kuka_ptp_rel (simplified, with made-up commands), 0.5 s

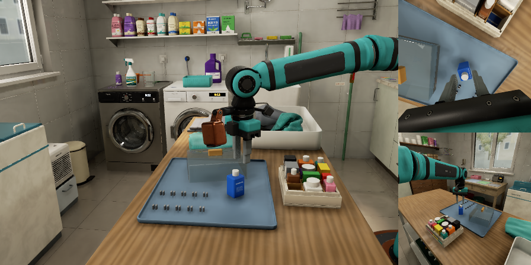R joints -24 8 92 0 80 -23, 679 277 947, 0 0 -100, -74 68 0, 35. Base. Camera 541 1151 1293, 28 -91 -29, -96 -29 -3

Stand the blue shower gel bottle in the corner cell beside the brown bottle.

PTP_REL {A1 -0.07, A2 0.37, A3 0.22, A4 0.00, A5 -0.61, A6 0.07}
